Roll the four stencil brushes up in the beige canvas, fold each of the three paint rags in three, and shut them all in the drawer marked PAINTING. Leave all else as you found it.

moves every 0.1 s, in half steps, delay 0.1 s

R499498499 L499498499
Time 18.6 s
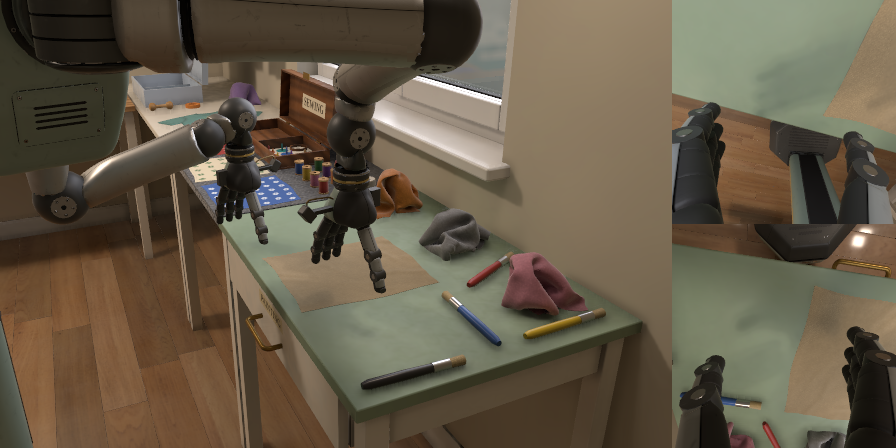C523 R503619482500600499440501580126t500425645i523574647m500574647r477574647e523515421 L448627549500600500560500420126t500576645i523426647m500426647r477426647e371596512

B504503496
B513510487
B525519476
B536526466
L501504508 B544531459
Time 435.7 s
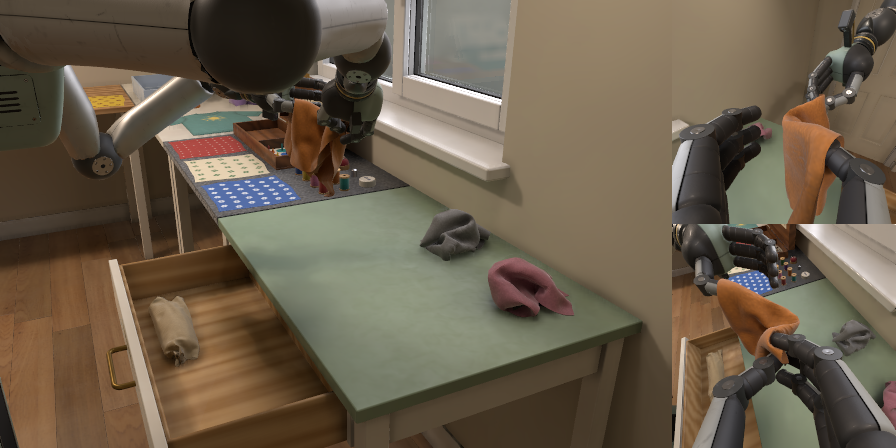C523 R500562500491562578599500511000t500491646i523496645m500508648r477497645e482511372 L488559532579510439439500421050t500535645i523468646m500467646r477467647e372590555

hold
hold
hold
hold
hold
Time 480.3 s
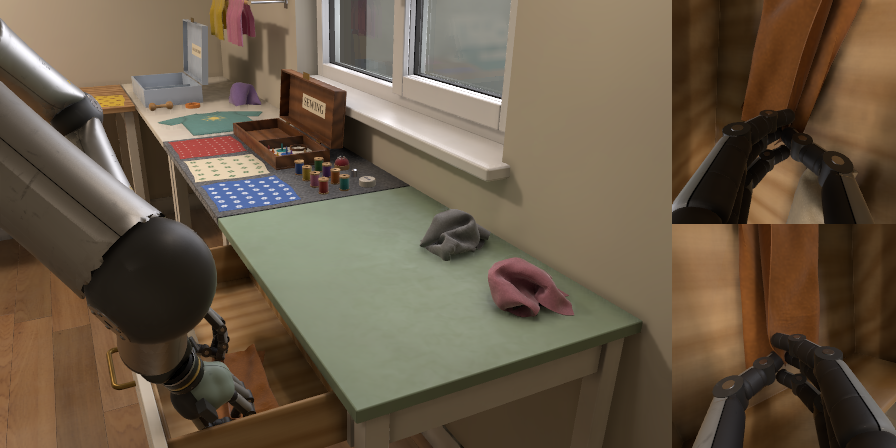C523 R457665439538586534583452528000t500492646i523497645m500508648r477497645e460557356 L440665491551586507424549456000t500506645i523502645m500491649r477501645e367567551

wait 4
L497500501
hold
hold
hold
Rt500508496i500502500m500493497r500502501 Lt500494497i500498500m500510496r500498500
Rt500499498i500511502m500501498r500511502 Lt500504499i500489502m500501497r500489502
Rt500488499i500516501m500510498r500517501 Lt500514500i500486501m500491498r500482502
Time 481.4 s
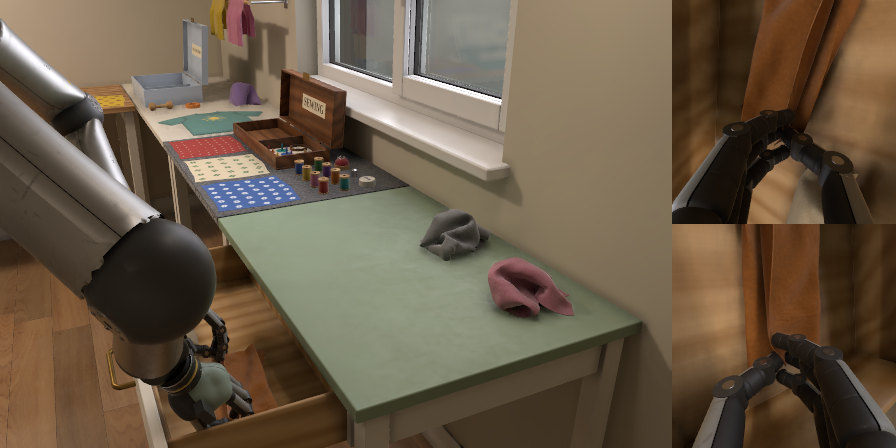C523 R457665439539585534582451528000t500492646i523497645m500508648r477497645e460557356 L440665491552585507425549456000t500506645i523502645m500491649r477501645e367567550

Rt500485499i500521501m500513498r500521501 Lt500518500i500481501m500488498r500485501
Rt500485500i500518500m500513499r500518500 Lt500517501i500484501m500487499r500485501
Rt500491500m500508500 Lt500510500i500488501m500492499
Rt500496500r500506500 Lt500504500m500497500
Rm500501500 Lr500497500
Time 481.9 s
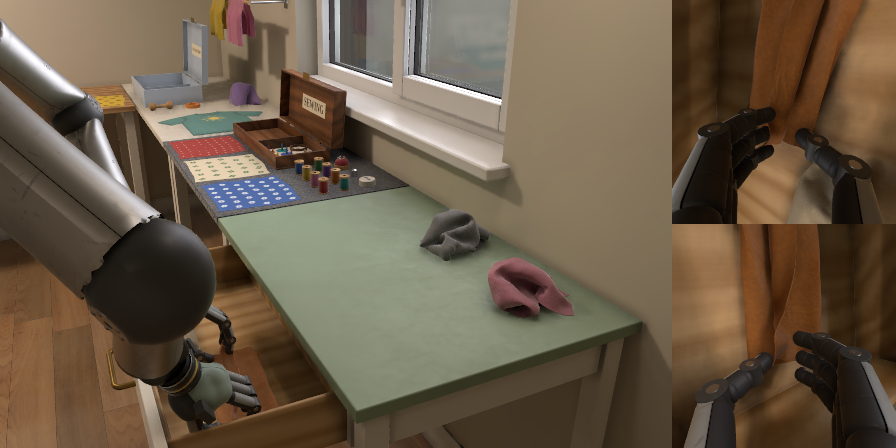C523 R457665439539585534582451528026t500478645i523520646m500521646r477520646e460557356 L440665491552585507425549456026t500523645i523481646m500479647r477481647e367567550

hold
Lt500501500
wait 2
R496496500t500497500i500502500m500502500r500503500 L497496498t500504500i500497500m500498500r500497500
R492494498 L493494496t500503500i500499500m500499500r500499500
R489490496t500494500i500505500m500506500r500506500e503496502 L489490496t500505500i500495500m500495500r500495500
R487488495t500498500i500502500m500502500r500502500 L487488495t500501500i500499500m500498500r500499500
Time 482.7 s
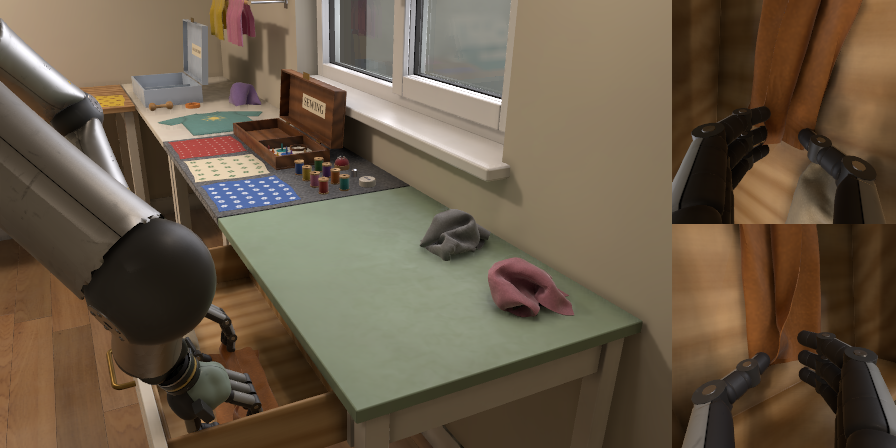C523 R456664439539585534582451528031t500475645i523523646m500523646r477524646e460557356 L440665491552585507425549456031t500525645i523477647m500477647r477477647e367567551

R489486496t500496500i500505500m500505500r500504500 L489486496t500504500i500496500m500495500r500496500
R490484494t500498500i500502500m500502500r500502500 L489484496t500501500i500499500m500499500r500499500
R491478495t500495500i500505500m500505500r500505500 L490478497t500504500i500495500m500496500r500495500
R493472496t500492500i500507500m500507500r500507500 L491472500t500507500i500493500m500493500r500493500
R494468499i500507500m500507500r500507500 L493466501t500508500i500491500m500492500r500491500e495486513
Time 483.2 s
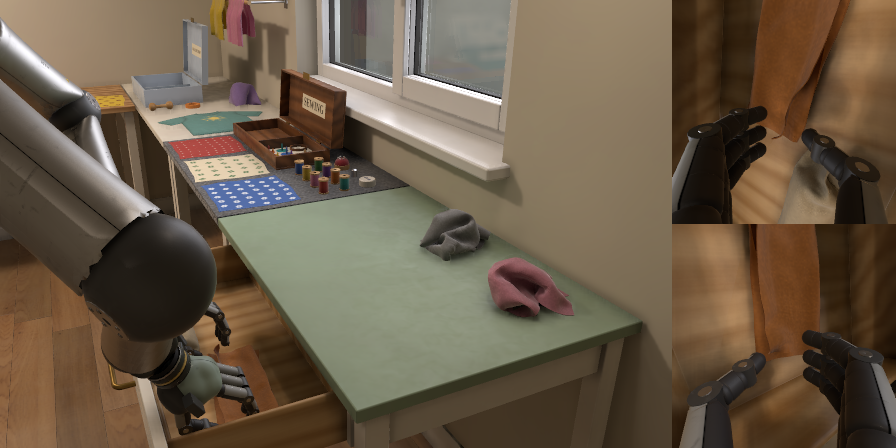C523 R453660438539586534582451528041t500470645i523528646m500528646r477529646e461555354 L437661490552585507425549456038t500529645i523473647m500473647r477473647e365566552

R494466499 L492466502t500507500e496484516
R497464498t500497500 L494464503
R498460499e507480488 L495460504
R507446504503500499500e509472484 L497446510499500497500
R517436507504500498500e506470478 L499436513498500496500
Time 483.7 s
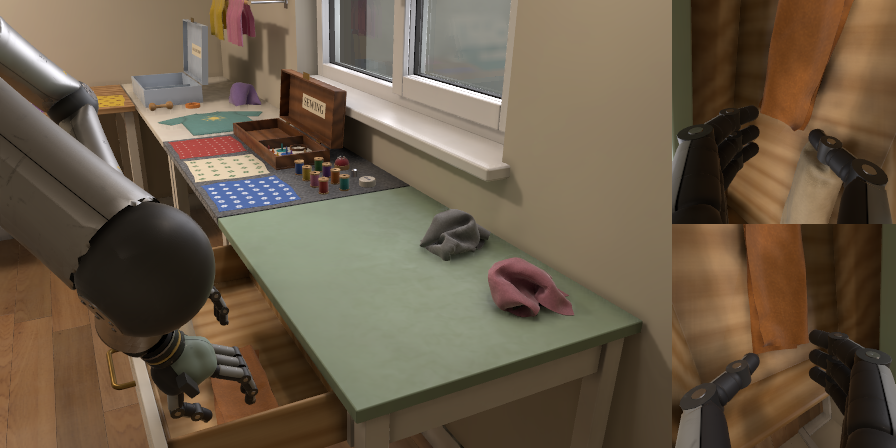C523 R452651438539585534582451528054t500464645i523535646m500535646r477535646e462550351 L435651491552585507425549456053t500537645i523465647m500465647r477465647e363563556

R520430509504502498500e503470474 L502430517498498495500
R518430508505502498500e504470477 L503432515
R515442506 L502444513499500497500
R511458504503500499500 L500460509499500497500
R505478503 L500480504
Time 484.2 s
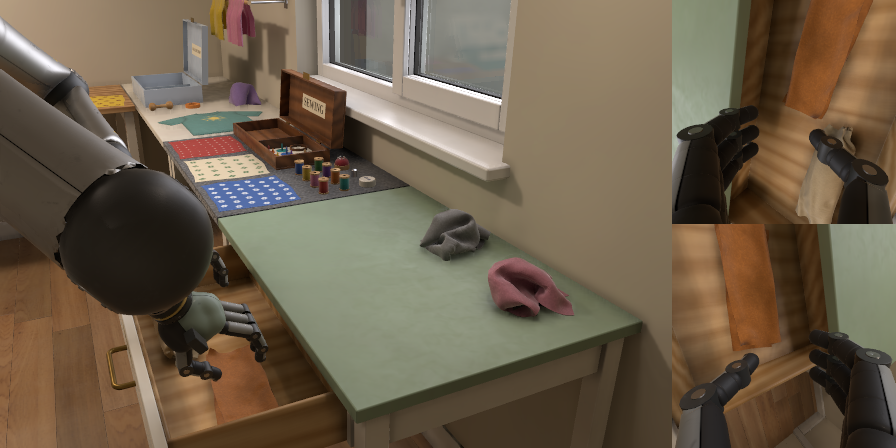C523 R458633440540583537582449526054t500463645i523535646m500535646r477535646e463543344 L436634494555583506427551455054t500537645i523464647m500465647r477464647e357557562

L500492500
hold
L498500499
L498500499498500499500i500501500r500501500
R505494503503504499500 L502496504492500498500
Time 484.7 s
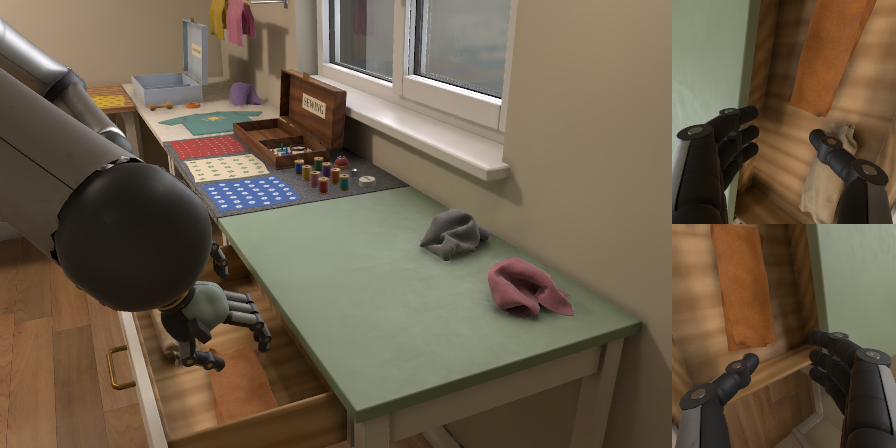C523 R458631440540583538582449525054t500463645i523535646m500535646r477535646e463541344 L436631495555583506427552455054t500537645i523464647m500465647r477464647e356557562

R514488508504508500500t500499500i500501500m500501500 L507490508485498498500t500499500m500501500
R524484511506514501500 L511486513478496499500
R531480515508518502500r500501500 L514482515470496499500t500498500i500501500r500501500
R534476517511520501500t500499500 L515480518467498497500t500497500i500502500m500502500r500502500
R534474517511520501500t500499500i500501500m500501500e507496511 L517480519467498497500t500498500
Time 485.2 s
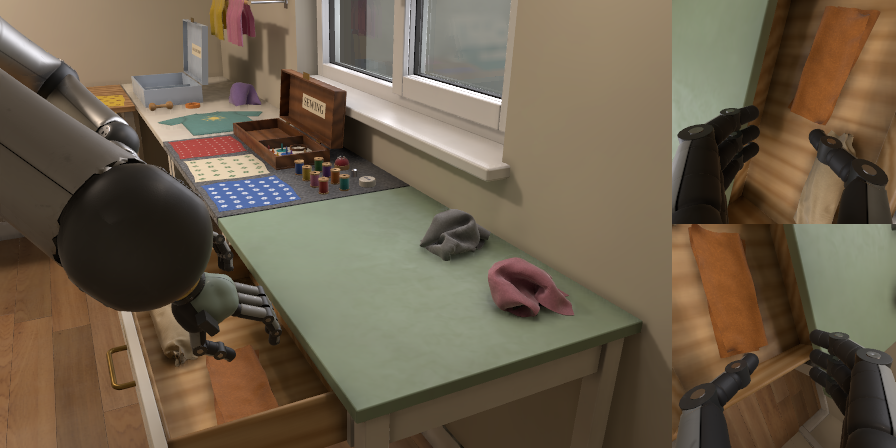C523 R464628443543582538584448515055t500463645i523536646m500536646r477535646e463542344 L439628497556582494429544445053t500536645i523465647m500466647r477465647e351553565

R532476516511520501500 L517478519467496497500t500497499m500502499r500502499
R531476518511518501500t500499500i500501500m500501500r500501500 L515478518465496496500t500499500i500502500
R531476518510518503500t500499500 L515480518465496496500r500501500
R534474517510520503500t500498500i500501500m500501500r500502500 L518480517467496497500t500499500r500501500
R534476517508520502500t500499500 L518482517467496497500t500497500i500502499m500501500
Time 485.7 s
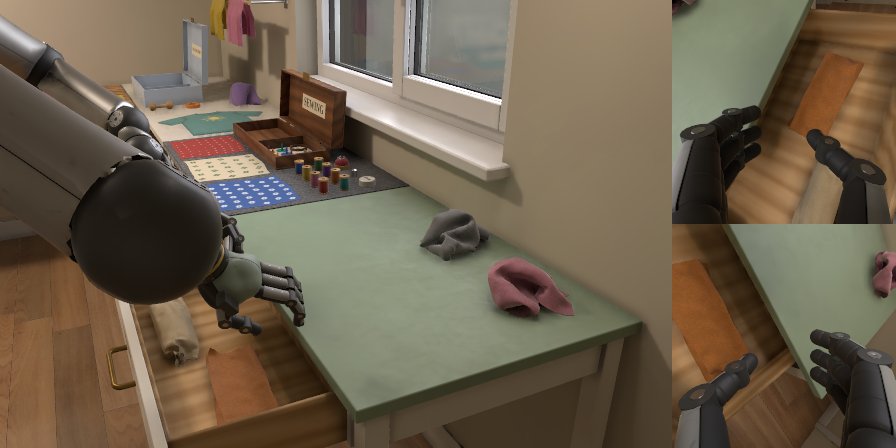C523 R473621448549579537586450494057t500462645i523536646m500536646r477536646e465542347 L444623502559575470432526432048t500534645i523467647m500468646r477468646e344545569

R534478517509520500500t500499500i500502500m500501500 L516482516467498497500t500499500e492484507
R538480519511520501500e497522514 L515482518467498497500t500498500i500502500r500501500
R539482520511520501500e490532513 L517482514467496497500t500499500i500500501
R541486521512520502500e486536513 L517484514471498495500t500500501r500501500
R546486524516522504500e486534513 L517488514477502492500t500500501
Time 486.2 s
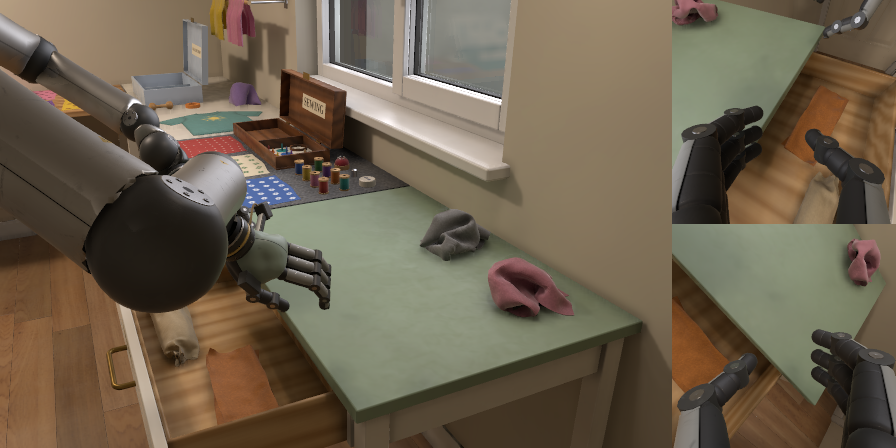C523 R484616453554577535584453474058t500461645i523538646m500537646r477538646e464547351 L449618506562562451435505425046t500532645i523469647m500469646r477468646e341542571

R548490525518524505500e485536510 L517490514482504487500t500501500
R552492525519526504500e479542513 L520490514483506486500i500500499
R556496527520526505500e477544517 L520492514486506485500t500500499
R558498528520526505500e477544521 L519494511486506485500
R558498528521526503500e478544527 L519494511486506485500
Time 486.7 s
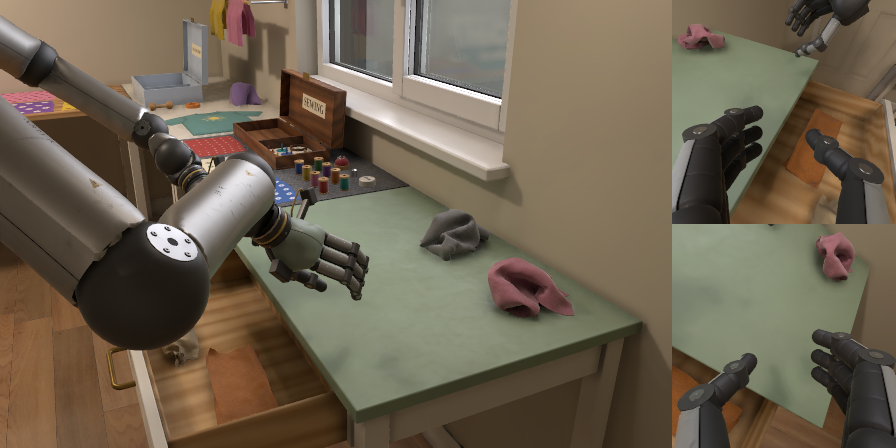C523 R498614461558574534577463448058t500461645i523538646m500537646r477538646e459558355 L454615510565545438432499427046t500533645i523469647m500469646r477469646e341544570

R557498530521526503500e477542533 L518494513486506485500
R558498531522524506500e477540540 L518494513486506485500
R558498531522524506500e479538545 L518494513486506485500
R558500528521526503500e480536551 L519496511486506485500
R558500528521526503500e488524553 L521494512486506485500
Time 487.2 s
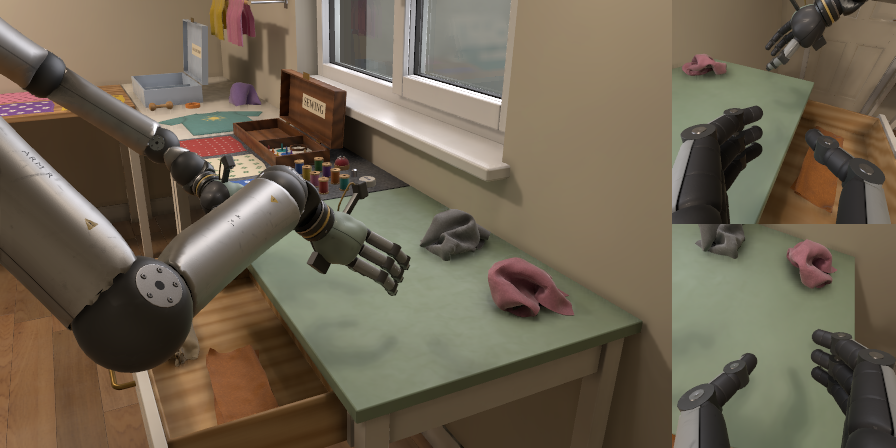C523 R515614470562571534563480425058t500461645i523538646m500537646r477538646e452570365 L460614514566526429427499431046t500532644i523469646m500469646r477469646e346550567

R558498531520526505500e502508554 L521494512485506487500
R557496530520524505500e501506558 L519494511485506487500
R545498523517520503500e495510550 L516496509488504489500
R531500515511514501500e496506539 L510496506492502491500
R514498508507508499500
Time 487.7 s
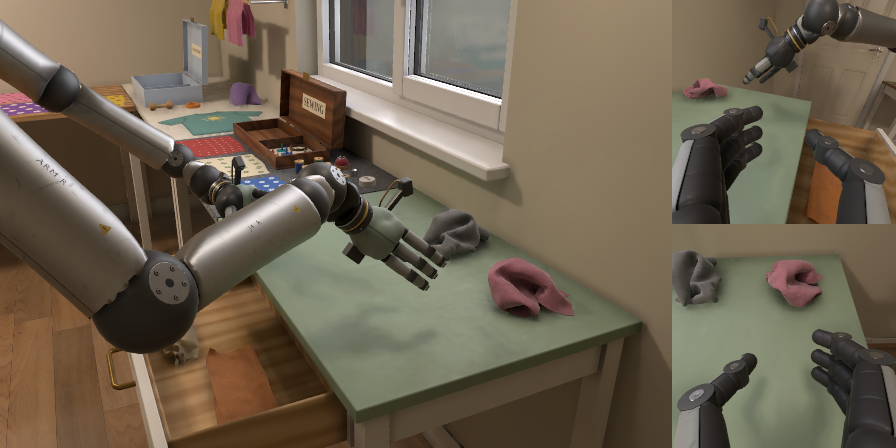C523 R530614478566568531545497411058t500461645i523538646m500537646r477538646e450574379 L465612517564508424423499436046t500532644i523469646m500469646r477469646e353556563

hold
hold
hold
R499498497
hold
L501498498
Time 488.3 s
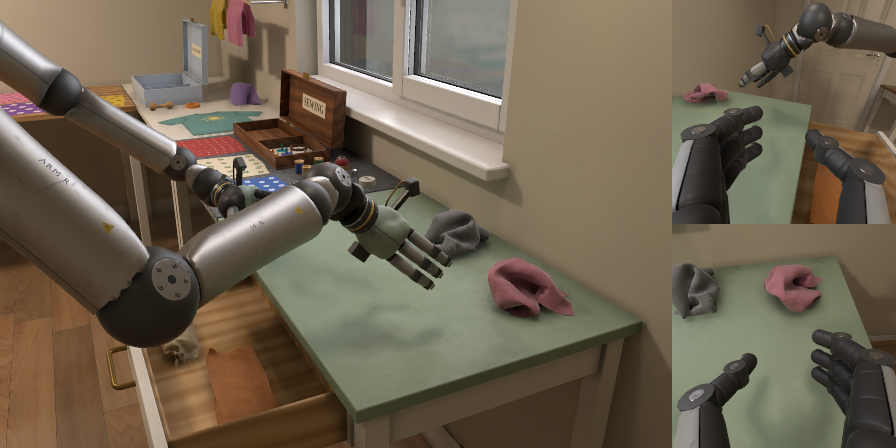C523 R532614479568567531542500409058t500461645i523538646m500537646r477538646e450574381 L466612518564505423423500436046t500532644i523469646m500469646r477469646e353557562

R500496496 L502496497
hold
hold
hold
B503500500
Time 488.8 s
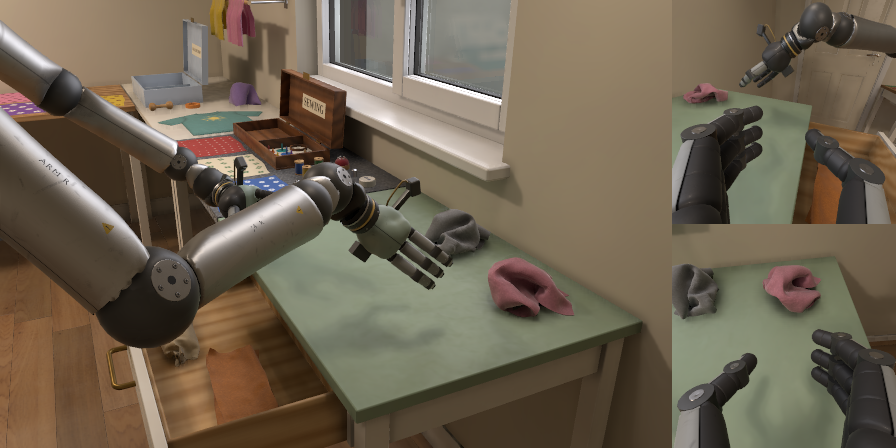C523 R532614479568567531542500409058t500461645i523538646m500537646r477538646e450574381 L466612518564505423423500436046t500532644i523469646m500469646r477469646e354557562

B513500500
B526500500
R504504500499500502500 B537500500
B542500500
L501502498500502500500 B543500500
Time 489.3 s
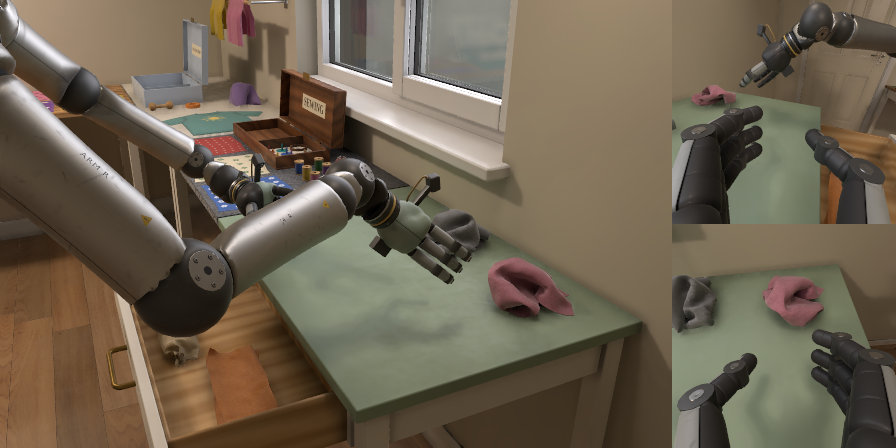C523 R543614484567567531542500409058t500461645i523538646m500537646r477538646e459574385 L477612523564505423423500436046t500532644i523469646m500469646r477469646e363557566

B537500500
B526500500
L493492496 B512500500
R491492495
L493494496
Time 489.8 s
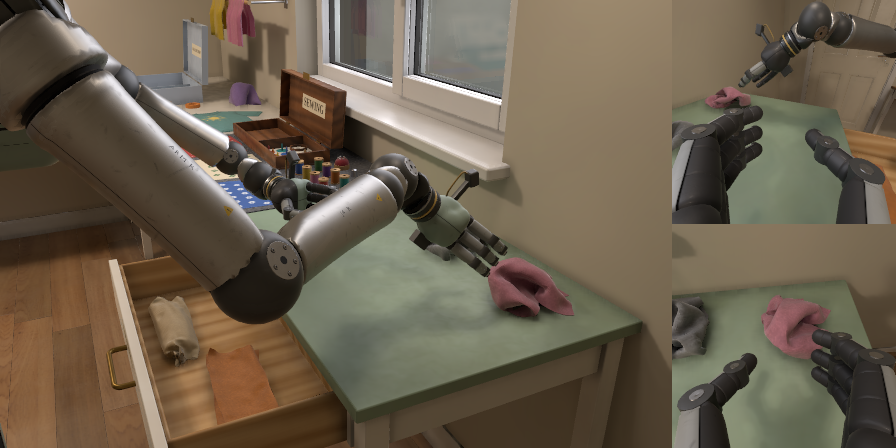C523 R557614490567567531542500409058t500461645i523538646m500537646r477538646e474575392 L491612529563505423423500437046t500532644i523469646m500469646r477469646e378557573

hold
hold
hold
hold
hold
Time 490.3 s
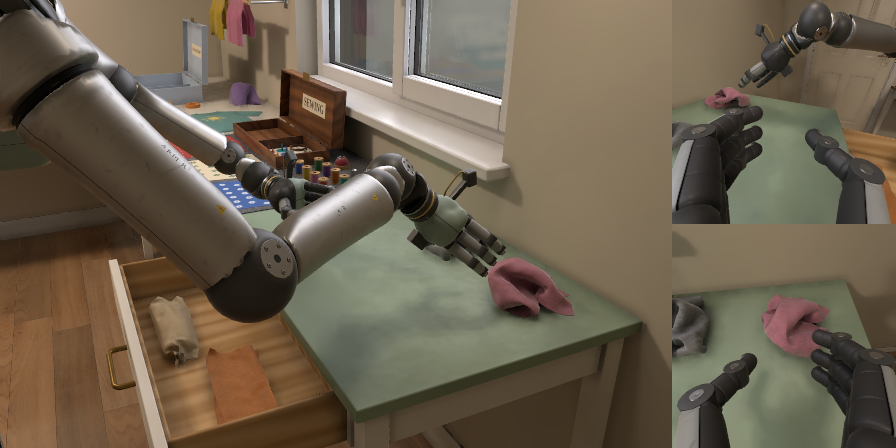C523 R556614490567567531542500409058t500461645i523538646m500537646r477538646e474574392 L490612529563505423423500437046t500532644i523469646m500469646r477469646e378557573

hold
hold
R506504501
R513512505
R520518509
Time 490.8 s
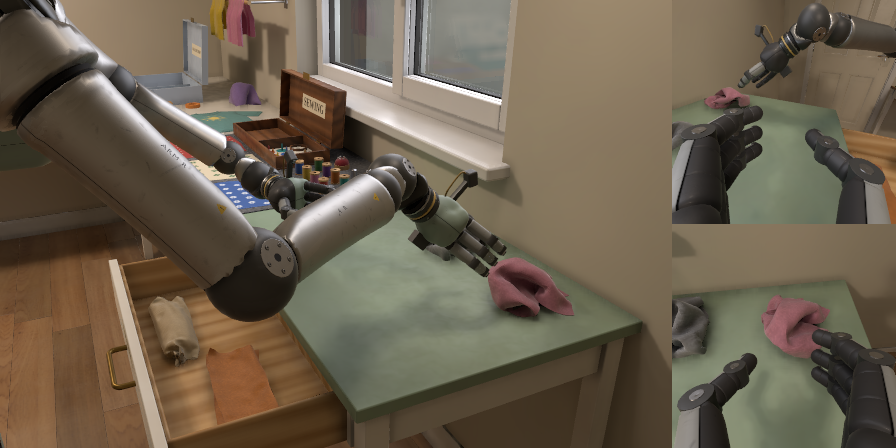C523 R557615490567567531542500409058t500461645i523538646m500537646r477538646e474574393 L490612528563505423423500437046t500532644i523469646m500469646r477469646e378557573

R525522512i500499500
R528524516
R527528513
R527526513
R527526513r500500501
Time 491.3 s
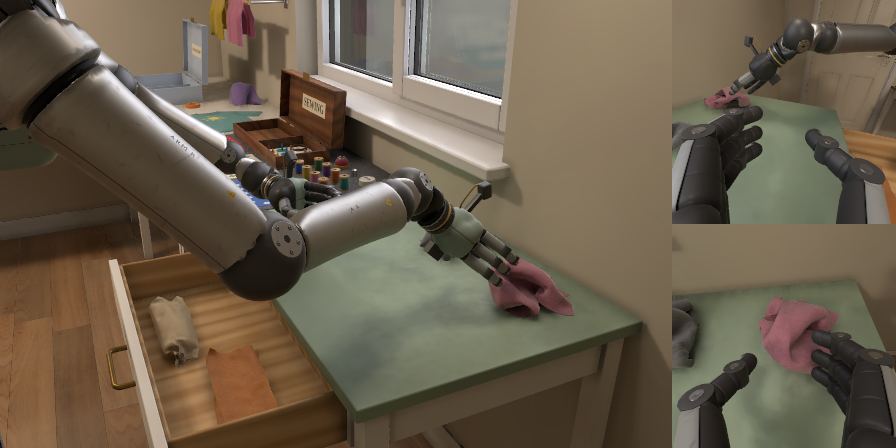C523 R565622494567567531542500409058t500461645i523537646m500537646r477538646e476573400 L490612528563505423423500437046t500532644i523469646m500469646r477469646e378557573

R527526513
R527524513
R520518509r500499500
R513512505
R506506501
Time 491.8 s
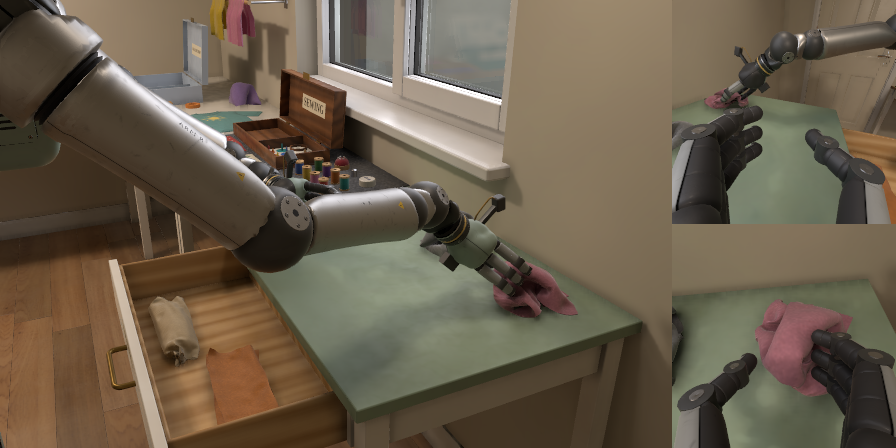C523 R572629498567567531542500409058t500461645i523537646m500537646r477538647e477569410 L490612529563505423423500437046t500532644i523469646m500469646r477469646e378557573

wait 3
Rt500502500i500499500m500499500r500498500
Rt500505500i500495500m500495500r500495500
Rr500495500
Rt500505500i500495500m500495500r500495500
Rt500505500i500495500m500495500r500495500
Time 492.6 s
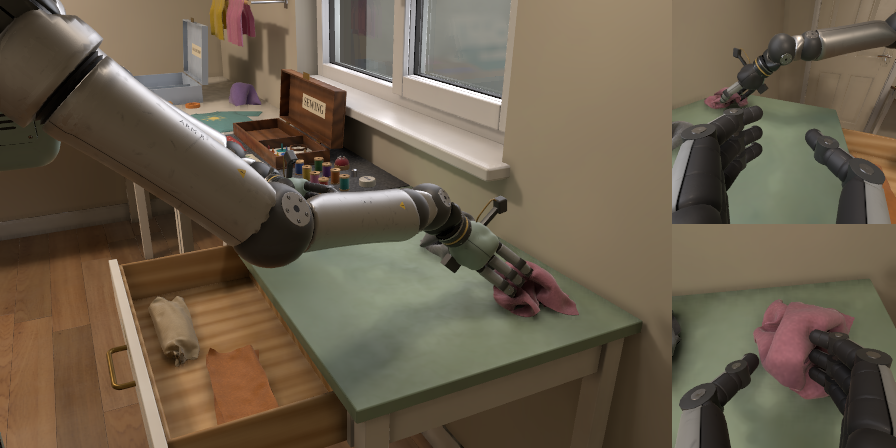C523 R572629498567567531542500409052t500464645i523534646m500534646r477534647e477569412 L490612529563505423423500437046t500532644i523469646m500469646r477469646e378557573

Rt500505500m500495500r500495500
Rt500505500i500495500m500495500r500495500
Rt500505500i500496500m500495500r500494500
Rt500505500i500495500m500496500r500494500
Rt500505500i500496500m500496500r500494500
